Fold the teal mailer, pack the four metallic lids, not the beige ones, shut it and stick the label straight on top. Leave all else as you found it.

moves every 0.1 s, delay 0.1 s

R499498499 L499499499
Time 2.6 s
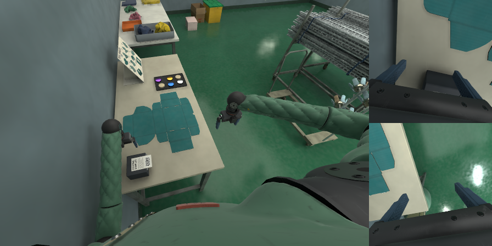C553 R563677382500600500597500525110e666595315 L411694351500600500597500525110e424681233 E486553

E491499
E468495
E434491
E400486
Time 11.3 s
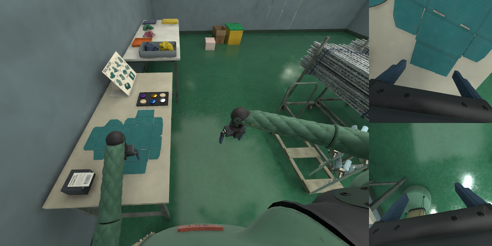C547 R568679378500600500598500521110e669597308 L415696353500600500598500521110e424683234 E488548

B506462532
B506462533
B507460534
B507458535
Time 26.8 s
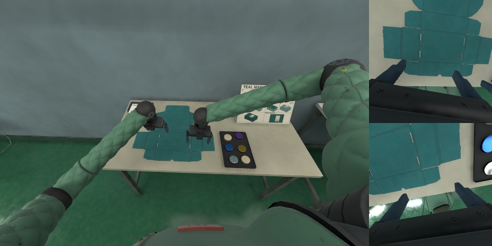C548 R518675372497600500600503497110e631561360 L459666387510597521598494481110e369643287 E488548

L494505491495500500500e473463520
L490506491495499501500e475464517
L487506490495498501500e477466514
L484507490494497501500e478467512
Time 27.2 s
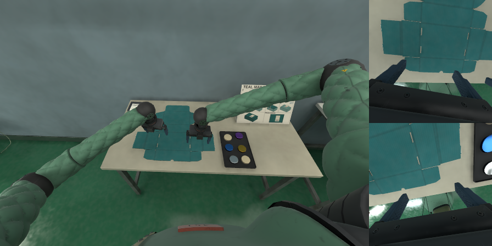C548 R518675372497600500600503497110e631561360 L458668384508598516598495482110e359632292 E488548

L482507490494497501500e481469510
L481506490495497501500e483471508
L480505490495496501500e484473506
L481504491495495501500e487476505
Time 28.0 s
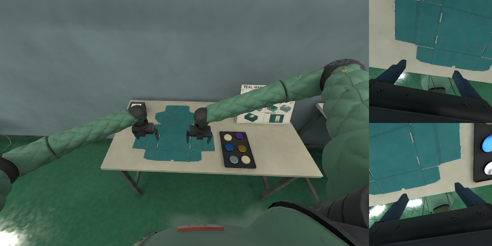C548 R519675372497600500600503497110e632561360 L444674377504600503600496493110e344609295 E488548

L491500495498498500500e498492503
L494499497e500495503
L498500497499499500500e502498504
L499499498e503500504
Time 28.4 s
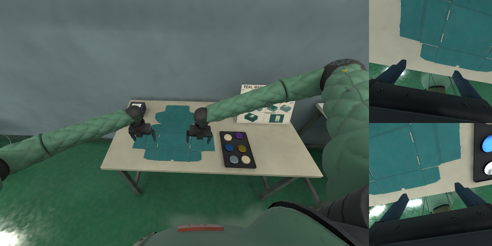C548 R519675372497600500600503497110e632561360 L440675375503600500600497496110e341604295 E488548

Le504502504
hold
hold
hold
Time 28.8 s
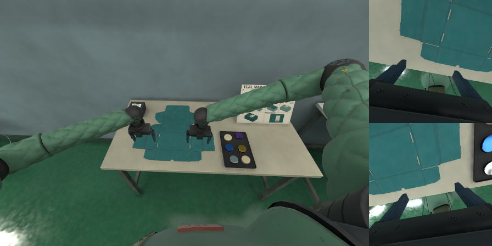C548 R519675372497600500600503497110e632561360 L439675375503600499600497497110e341604295 E488548

hold
L500498498
L500497498
hold
hold
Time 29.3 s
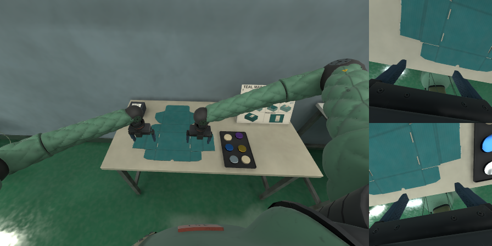C548 R519675372497600500600503497110e632561360 L440674375503600500600497497110e341604295 E488548

hold
R500500499 L499501499
R500505499e495508503 L499506498e503508503
R500513498e495516503 L500513498e503516503
R499521498e495524503 L500520499e504523503
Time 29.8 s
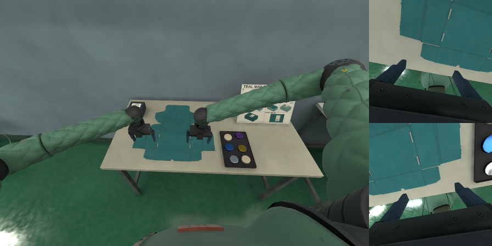C548 R519675373497600500600503497110e632560360 L439675375503600500600497497110e341603295 E488548

R499525499e495527503 L500525500e505525503
R500525499e495526503 L500525499e504525503
R500522499e496525502 L500523498e503525503
R500520499e496524502 L499520498e503524503
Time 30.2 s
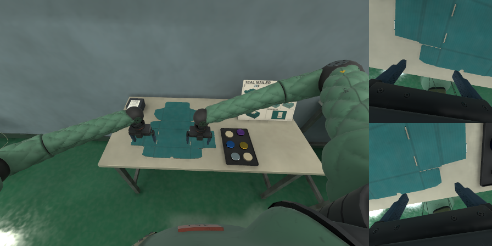C548 R519677372497600500600503497110e631561360 L440676375503600499600497497110e341603295 E488548

R500521498e496525502 L499521499e504524503
R500519499e496523503 L500519499e504523503
R500519499e496523503 L500519499e504523503
R499516499e496520503 L500516499e503521504
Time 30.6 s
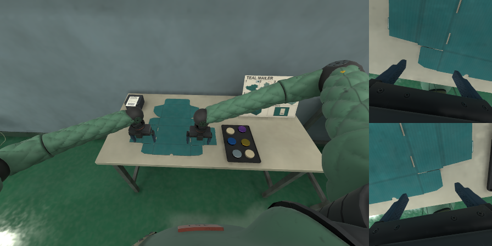C548 R519677373497600500600503497110e631561361 L439676375503600500600497497110e341604295 E488548

R499510499e497516502 L500511499e502517504
hold
R500499499
hold
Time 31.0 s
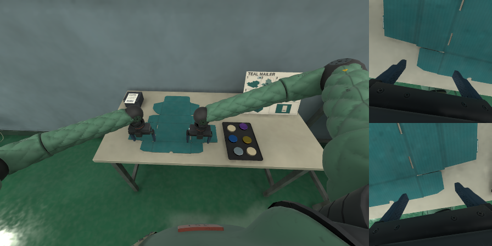C548 R518674372497600500600503497110e632561360 L440674375503600500600497497110e341604295 E488548

R500500498
hold
R500508499500500500475 L499508499500500500475
R500526499 L499526500501501501500
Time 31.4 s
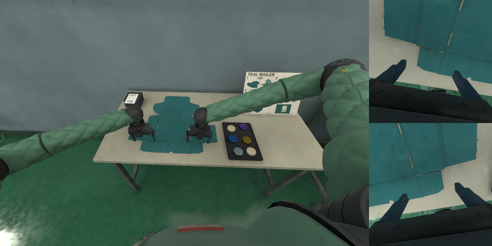C548 R518676373497600500600503497106e631562361 L439676375503600500600497497110e341604295 E488548

R501537499e485521506 L499537499
R500533499 L500534499
R500522499 L500522499
R500512498 L500512499
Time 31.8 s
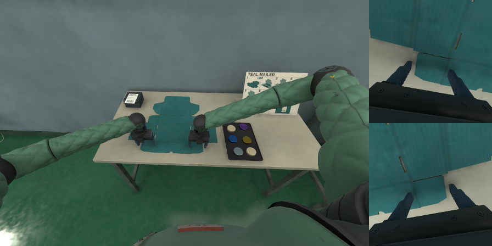C548 R519688372497600500600503497085e628567361 L439688375503600500600497496085e343609294 E488548

R498505498 L502504499
R493504499 L506503498
R491502499 L509502498
R493500499 L507499499
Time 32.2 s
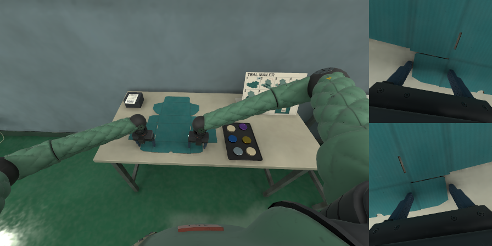C548 R517690374497600500600503497084e626570363 L441690376503600500600497496085e344611296 E488548

R496497499 L504496499
R497493499500500500500 L503493499
R495487499 L504487499
R493481498 L506481498
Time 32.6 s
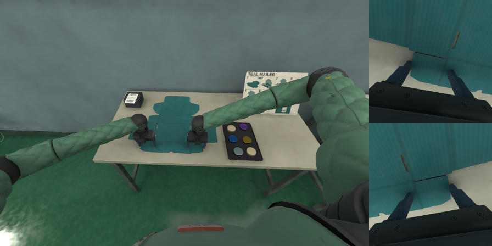C548 R517687372498600500600502497087e626568362 L441688375502600500600498496087e345610295 E488548

R490477498e494490505 L510477498e503493509
R486475499e491489507 L515475497e505493512
R480473500500500504500e494492505 L520474498500500495500
R475475500501500510500e501497500 L525476498499500489500
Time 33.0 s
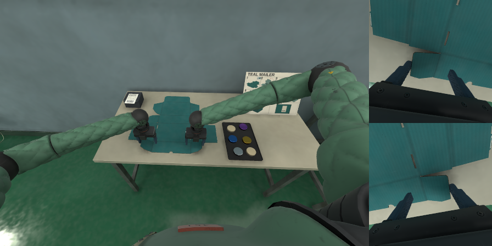C548 R513679373498600500600502496087e625565364 L444679375501600501600499496087e344607298 E488548

R471478500501500515460e507502496 L529479498499500485460
R468484500501500519460e506507495 L533484497499501482460
R469492500501500520460e509513493 L531492497499501480460
R477504500500500520467 L523504498499500480463
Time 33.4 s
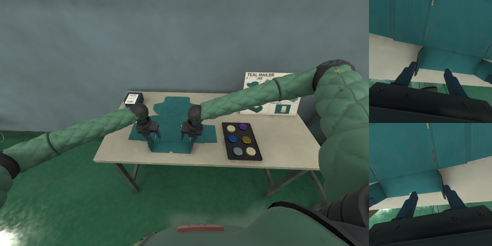C547 R501670374477597501597523497045e628564364 L457670376523597499597477496047e345609299 E488548

R485512500500500517500 L514511498500500484500
R491517499 L509518498500500490500
R491521497 L510521497
R487521498 L512522498
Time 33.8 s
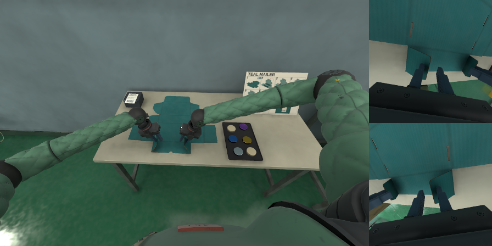C548 R496677373463593501593537497029e630572360 L462677375537593499593463497030e346615293 E488548

R487522499e481514509 L512522498
R490520499 L509520499
R494516500 L505516499
R497510499 L503510498
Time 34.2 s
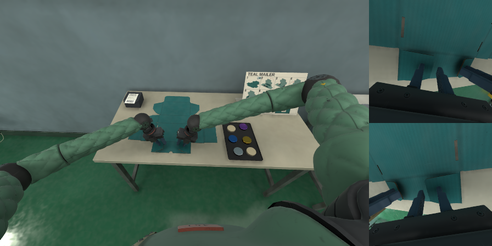C548 R492685374463593501593537496030e625577362 L466685375537593499593463496030e350620293 E488548

R501498499 L499498498
R505483498 L495483498
R514467499e516480495 L486467499e488483502
R525456498e527471489 L474456500
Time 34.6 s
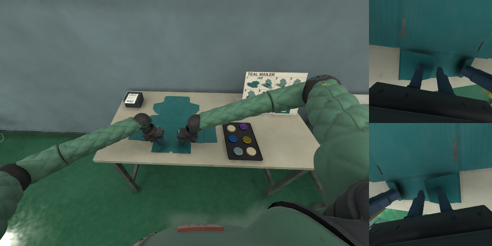C548 R495679373463593501593537496029e628573360 L463679374537593499593463497030e347617293 E488548

R533458497e533472483 L465458500
R539462496e537477477 L460462500
R536473505500500499540e527480482 L465473508500500502540
R527486524500500496540 L475485527500500505540
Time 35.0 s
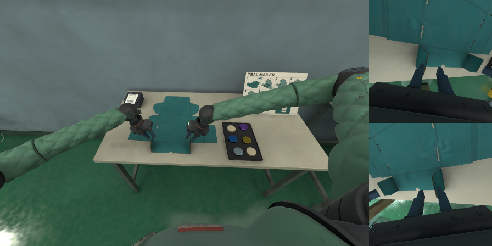C548 R508665373463593501593537496029e641564354 L450665375537593499593463496030e339608289 E488548

R519494541499500493540 L483494542500500507540
R515499547499500491530 L488499548500500508540
R514500547500500491500 L489501548500500508534
R512503543500500492500e478495517 L491502545501500508500
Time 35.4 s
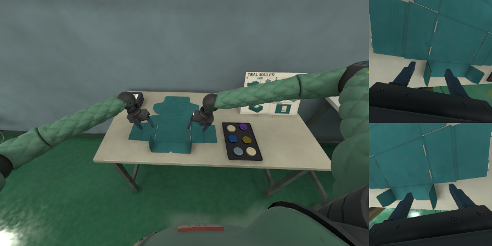C548 R517664392473596501596527496085e641558354 L442664394527596499596473496085e344604300 E488548

R510506543500500492500 L494505544501500509500
R507510542500500491500 L497510542501500509500
R504516542500500491500 L499515543501500508500e537498536
R501519542500500492500 L500519542501500508500e538498535
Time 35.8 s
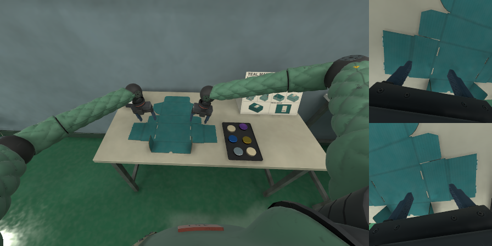C548 R520668411485599500599515496085e631558361 L441668413515599499599485496085e356602313 E488548

R501520542501500492500e460510523 L501520542501500508500e542500534
R501519542501500491500e458511522 L503520542501500509500e546501533
R500514534501500493500e463510518 L502515534502500507500e541501528
R500507516 L501507516502500504500
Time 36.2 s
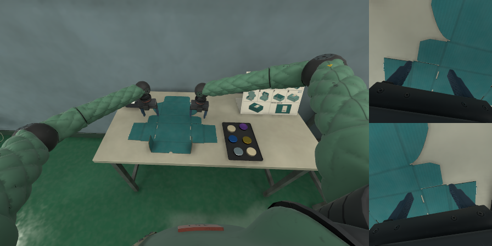C548 R521676426495600500600505496085e621560366 L441676428505600499600495496085e367601322 E488548

R500499503501500499500
hold
hold
R499499499
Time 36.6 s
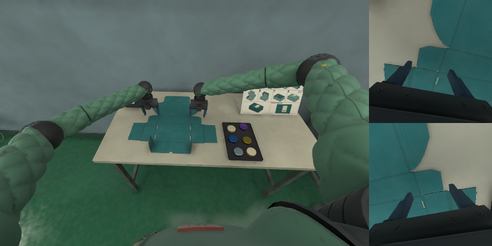C548 R521677428497600500600503496085e617560368 L441677431503600501600497496085e371601325 E488548

hold
R499501500 L500501501
R499500500
L499499499
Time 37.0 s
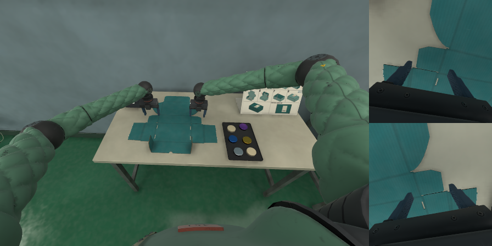C548 R521678428497600500600503496085e617561368 L442677431503600500600497496085e371601325 E488548

hold
hold
R499512498 L499513499
R499526498 L499527499
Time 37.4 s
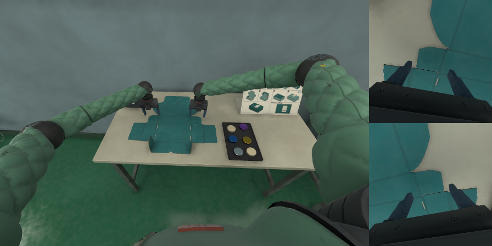C548 R520679429497600500600503496085e616562368 L441679432503600501600497496085e372602325 E488548

R499531498 L499531498499500500500
R500523500e484517505 L499522499
R500514498 L500515498
R499506498 L500507498
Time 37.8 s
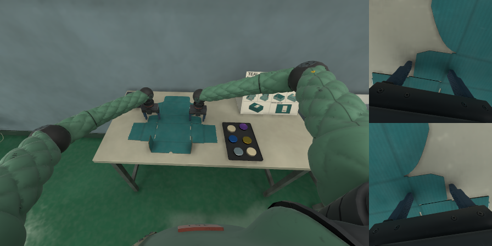C548 R520689428497600500600503496085e613567369 L441689431503600500600497496084e375606324 E488548

R495504499 L504504498
R491503499 L508503498
R490501499 L508501498
R494498499 L504498499500500500500
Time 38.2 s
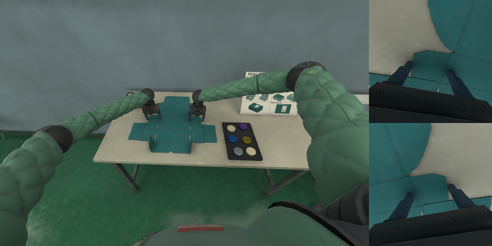C548 R519689429497600500600503496085e611568371 L443689432503600500600497496085e376607326 E488548

R496495499 L503494499e507497506
R495490498 L504490499
R494483498 L505483498
R491477498 L508478497
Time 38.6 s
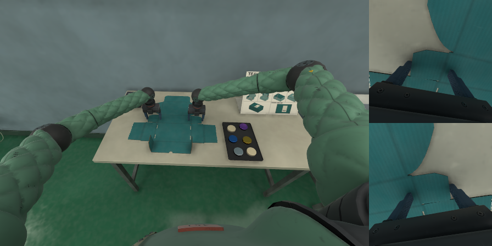C548 R518688428498600500600502496086e612567369 L443688431502600500600498497086e376605325 E488548

R486474498 L513474497
R481473498500500502500e488493506 L518473497500500498500
R476473499500500507500 L523474498500500492500
R471475500500500513460 L528476498499500486460
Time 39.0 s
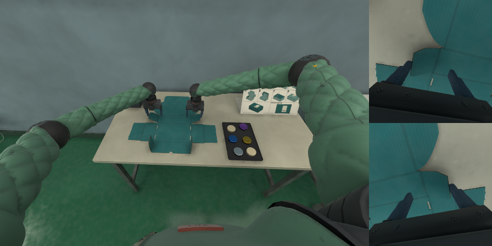C548 R513676429496600500600504496086e612561371 L448676431505600500600495497086e375602327 E488548

R468482500501500517460 L531482498499501483460
R466488500501499519460 L534488498499501481460e510513499
R473502500500499520467 L527501498499500480461
R483509500500500518500 L516508499499500482500
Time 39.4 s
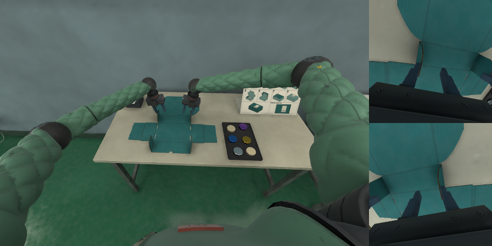C548 R501670430473596501596527497029e615565369 L460670432527596499596472497029e376606327 E488548

R490514499501501512500e502523495 L509514498500500488500
R491519497e489518502 L507520497
R488520498 L510520497
R486521498 L512521497
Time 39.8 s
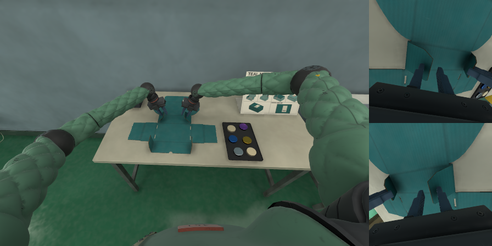C548 R498677429463593501593537496029e616570367 L464677431537593499593463497030e376611323 E488548

R488521499 L511521497
R492518499 L507518499
R496512499 L503512499
hold
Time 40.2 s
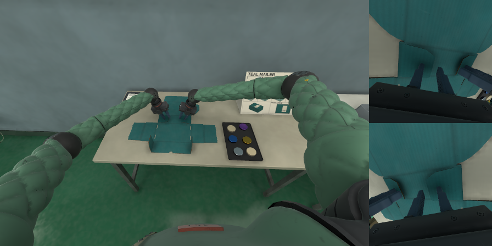C548 R494685430463593502593537497029e611576368 L468686431537593499593463497030e382615323 E488548

R503490498 L496489499
R510473498e508490499 L490473499
R521459499e519481495 L478459500e485482503
R530455497e526480491 L469456499
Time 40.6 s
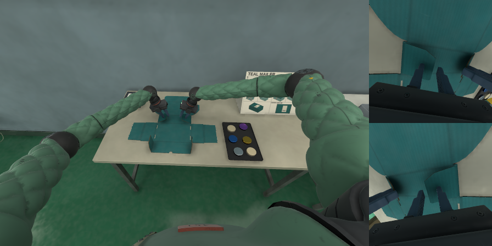C548 R498677429463593502593537496029e616571366 L464677430537593499593463497030e377611322 E488548

R538459496e531484486 L461458500
R539467494500500499540e528487486 L460467497500500500540
R538480486499500496540e522490488 L460479489500500504540
R533491476499499493540e516490491 L463492479500500508540
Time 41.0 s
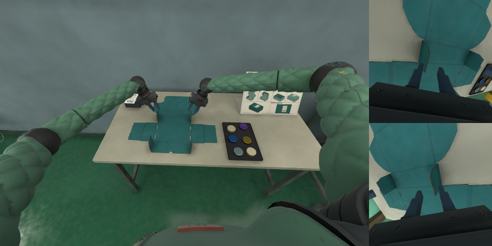C548 R512664428464593502593536496048e628564362 L449664430537593499593463497044e367605321 E488548

R532497470499499490531 L464497473500500509535
R532499468499500490500 L464500471500500509500
R531503468499500490500 L464504471500500510500
R531510468500500490500 L466509472500500510500
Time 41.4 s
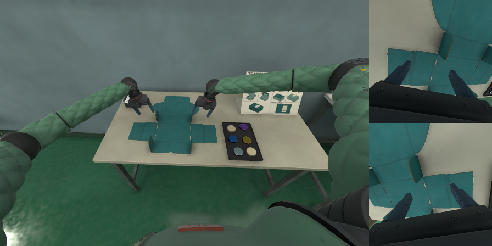C548 R528664414477597501597523496090e640558354 L433664418522598500597478497090e353601311 E488548

R528517471500500490500e504500497 L469517473500500510500
R525522473499500490500 L472523475500500509500
R524526474499500489500 L473527476500500510500
R521528475499500490500 L475528478500500509500e494503491
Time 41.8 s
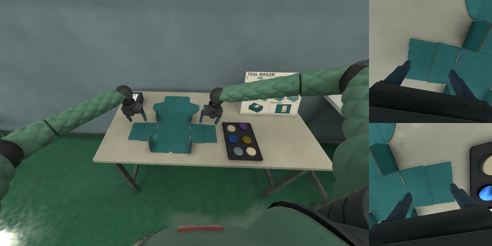C548 R539673404492600500600508496090e643558352 L421673408508600500600492497090e346601303 E488548

R514530484500500494500 L484530485500500506500
R505531493 L494532493
R500530498e485515510 L501530498
R499524500 L500524500
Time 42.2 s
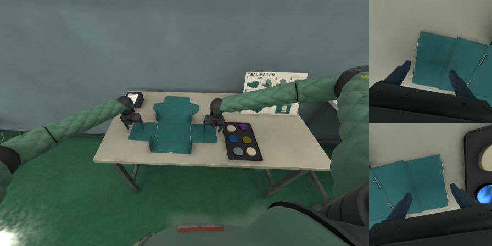C548 R543685400497600500600503496090e643563352 L417685404503600500600497497090e345604301 E488548

R499515499 L499515500
R500507499 L499507498
L499505498
hold
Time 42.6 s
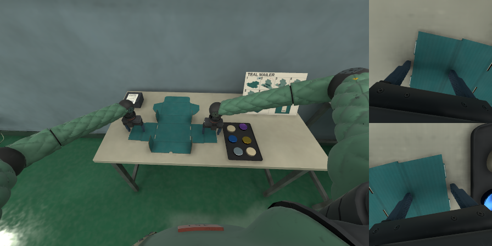C548 R543690401497600500600503496090e640565354 L417690405503600500600497497090e347607302 E488548

hold
R494503499 L504503498
R490502499 L509502497
R489500499500500500500 L510500497
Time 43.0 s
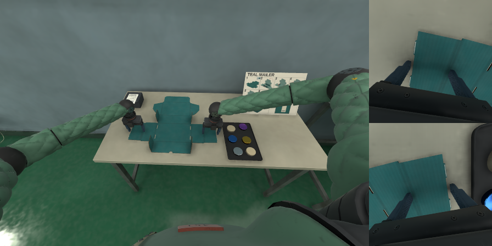C548 R541690401497600500600503496089e639566355 L418690406503600500600497497089e347607303 E488548

R493497498 L506497498500501500500
R494494498 L504493498
R494489498 L505489498
R493483498 L506484498
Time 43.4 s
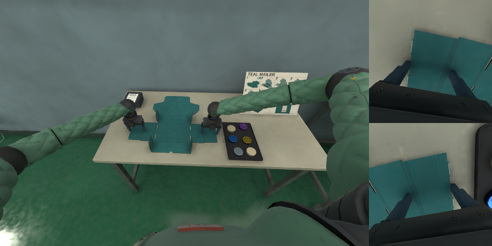C548 R540688400498600500600502496092e639565354 L419688404502600500600498496092e347606301 E488548

R491479499 L509480498e504494508
R487477499 L512477498e504493509
R484477499 L515477498
R480478500e488493510 L519479498
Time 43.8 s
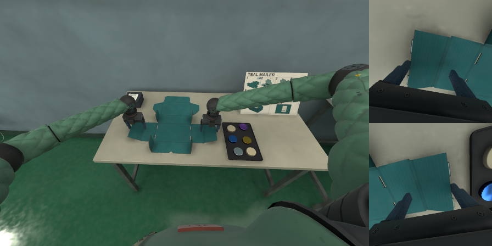C548 R538680400499600500600501496093e639562355 L421680404501600500600499496093e346603304 E488548

R476479500 L524480498
R472481500 L527483498
R471484500 L528486498
R477481500 L521482498
